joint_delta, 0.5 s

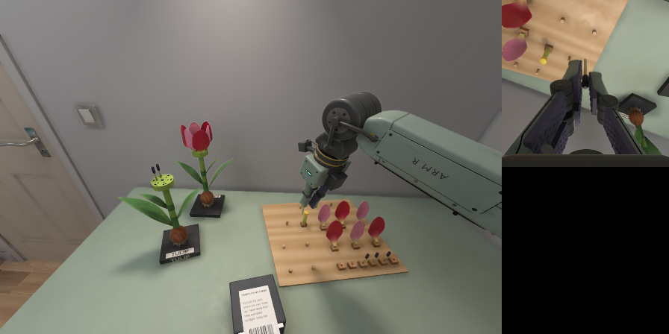R joints 75 111 -63 116 -63 89 9, 642 -32 262, 21 13 -97, -64 77 -3, 7. Torso joints 618. Base. Head 14 31. Camera 243 22 591, 83 21 -52, 24 -97 0

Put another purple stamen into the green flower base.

R279533562474503565744499 B500500500 E499500
